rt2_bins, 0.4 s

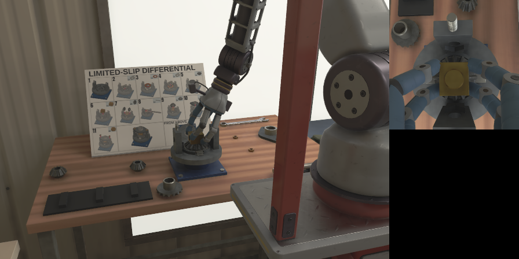R 668 201 107, -3 48 -88, 100 2 -3, 30, tips 18 -23 146, 18 23 146, -18 23 146, -18 -23 146. Base. Camera -237 421 496, 90 -21 -37, -24 -97 -2

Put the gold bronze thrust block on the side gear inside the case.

0 128 128 128 128 128 128 189 128 114 133 128 148 135 128 148 135 128 109 135 128 128 128
